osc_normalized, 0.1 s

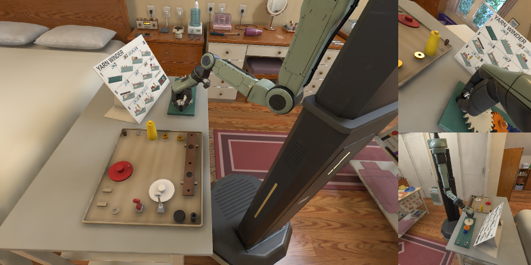R 439 234 48, 1 3 -100, 47 88 3, 4, tips 20 41 148, 21 73 150, 8 54 76, -13 52 67. Base. Camera -282 526 630, 62 -35 -70, -45 -89 5

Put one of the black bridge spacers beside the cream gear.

[0.000, 0.000, 0.000, 0.000, 0.000, 0.000, 1.00, -0.006, -0.033, 0.008, -0.006, 0.032, 0.007, 0.000, 0.000, 0.000, 0.000, 0.000, 0.000, 0.000, 0.000, 0.000]
